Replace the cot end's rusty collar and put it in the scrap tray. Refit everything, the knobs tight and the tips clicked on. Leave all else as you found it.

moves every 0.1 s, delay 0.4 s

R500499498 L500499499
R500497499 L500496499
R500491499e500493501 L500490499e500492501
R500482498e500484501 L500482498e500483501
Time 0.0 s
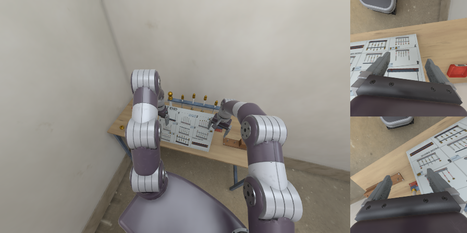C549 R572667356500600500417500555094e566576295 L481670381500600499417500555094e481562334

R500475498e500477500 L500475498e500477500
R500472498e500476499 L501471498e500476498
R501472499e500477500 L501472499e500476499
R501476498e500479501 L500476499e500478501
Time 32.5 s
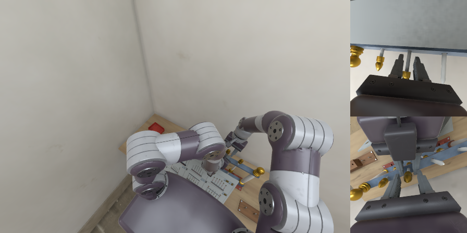C549 R583673325490599490431500572044e576565286 L582681324563561547440500580028e525580291

hold
hold
hold
hold
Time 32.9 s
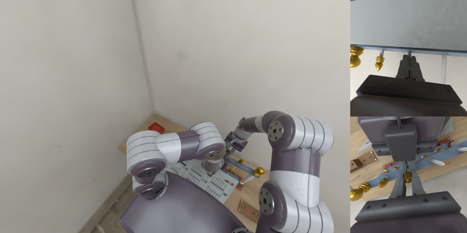C549 R583673325490599490431500572020e576565286 L582682323563561547440500580009e526580291

hold
R499499500
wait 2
R499497500
R499494500 L499500499
R499492500
R499490500 L499502498
R499489500
R499488500 L499505499
hold
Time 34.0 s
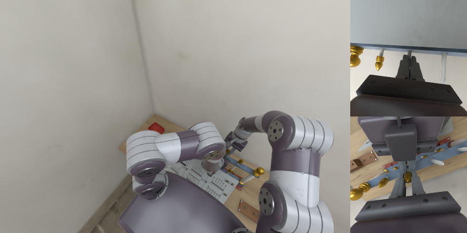C549 R583673325490599490431500572020e576565286 L582681324563561547440500580009e525580291

hold
hold
hold
hold
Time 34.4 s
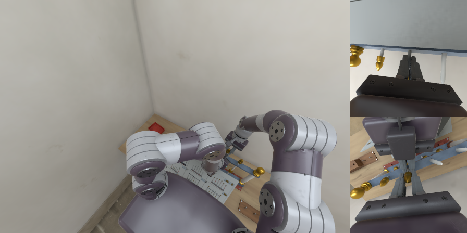C549 R583670325490599490431500572020e576563285 L582682323564561548440500580009e526581291

hold
R500487498500499500500
R504476495
R516479485500502500500
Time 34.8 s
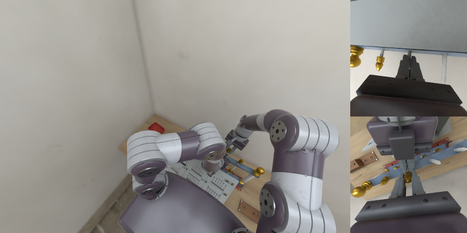C549 R583670326490599490431500572020e576563285 L582682324564561547440500580009e526581291

R530491472500504500500 L498502499500500501519
R539498465500506499500 L499502499
R541501463500507499500
R541502462500508499500
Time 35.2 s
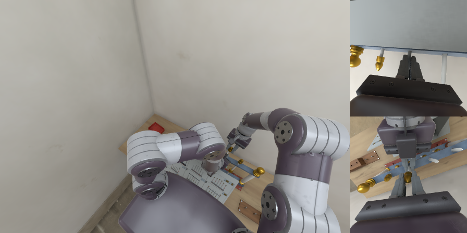C549 R584664324490599491430500572020e576560282 L583682324564561547440500580009e526581291

R541502461500508499500 L497499498
R541502462500508499500 L490498492
R541502462499509499500 L482498486
R541502462499509498500 L480498481498503499500
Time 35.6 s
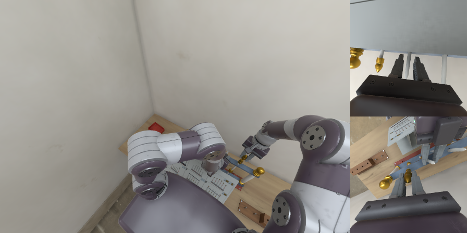C549 R600663310489599492437499578020e582556274 L582682324563561547440500580028e526581291

R541503462499509498500 L484496479494507498500
R540508463500509499500 L497491480491510498500
R536515467500507499500 L510487484490512498500
R525531478499502499500 L519488487494508499500
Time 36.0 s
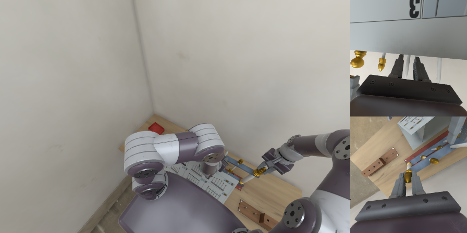C549 R617664295488599494447499585020e592555266 L578682320563561547440500580028e524580289

R512546489499497499500 L523493488
R504554496500493499500 L527502488504496501500
R500556498500491498500 L528511489508490502500
R499556499500491499500 L522516490509489502500
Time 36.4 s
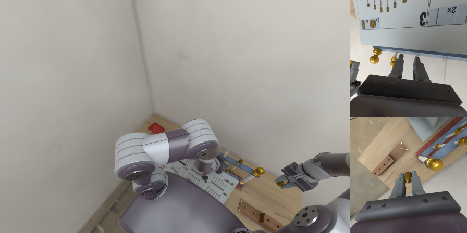C549 R633669281488599495457499590020e603557259 L578678313570564531452511587028e519575290

R498556499500491499500 L515514493508490501500
R498556500500491500500 L507509496
R497555500501491499500
R497556500501491499500 L498499500500500500500
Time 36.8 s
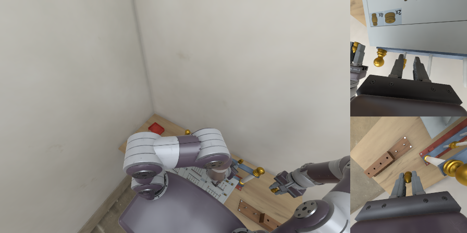C549 R635692278489599493448501585020e613571263 L589681308566563540445505584028e526578284

R499556500500491500500
R502555498500492500500
R505552495500494500500
R510543491
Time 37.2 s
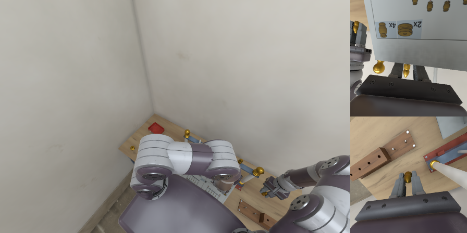C549 R634715278490599492438500578020e619590270 L592684306563561548440500580028e532583279

R515532489
R514519490
R509512493
R505507496
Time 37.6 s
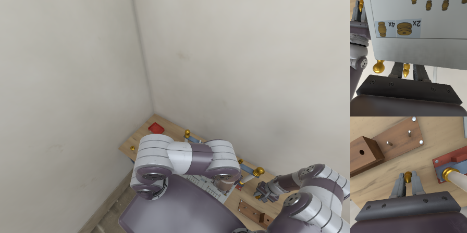C549 R636737277489599490430500572020e623612271 L592684306563561548440500580028e532583279

R504505497500500500525
hold
hold
hold
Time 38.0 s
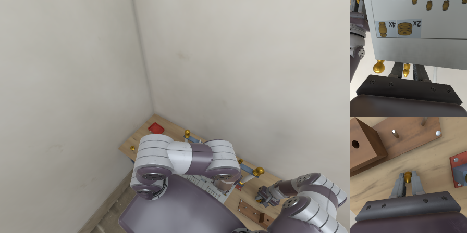C549 R641745273490599490430500572020e626622268 L592684306563561548440500580028e532583279

hold
hold
hold
hold
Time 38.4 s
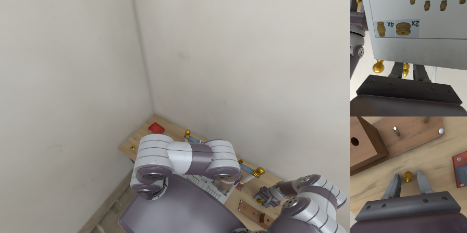C549 R643746273489599490430500572044e627624266 L592684306563561548440500580028e533583279

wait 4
R500490499
R500476499
R499461500500502499500
R498452503500503500500
R497449511500503500500 L497499500
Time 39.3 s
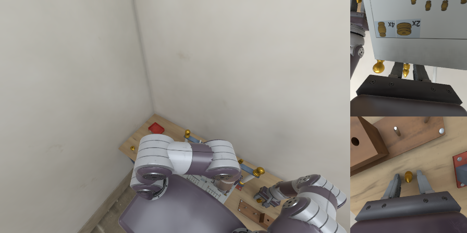C549 R643746273489599490430500572044e627624266 L592684306563561548440500580028e533583279

R498450519
R498454529500501500500
R498458535
R498460539
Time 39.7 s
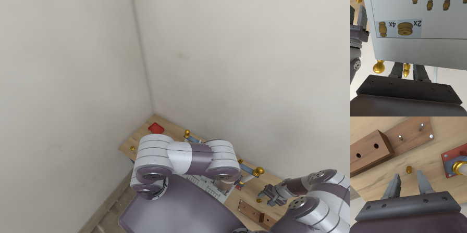C549 R643729274490599491432500573045e626610267 L592684306563561548440500580028e532583279

R498460540
R495460539
R493459537
R489459535
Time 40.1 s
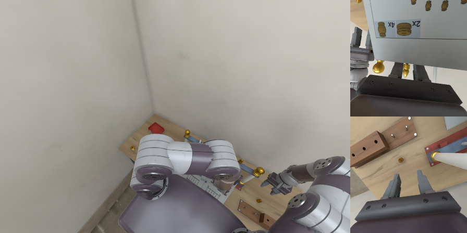C549 R642711286491599491433500574045e621595271 L592684306563561548440500580028e532583279

R483459533
R476459528
R469460522
R461463515500499501500
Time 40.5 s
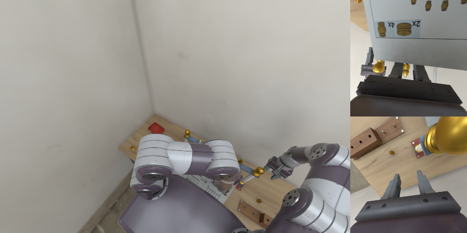C549 R641695302491599491433500574045e614586276 L592684306563561548440500580028e532583279

R456467509
R453471503500498501500
R451474499499498501500
R449480497499497501500
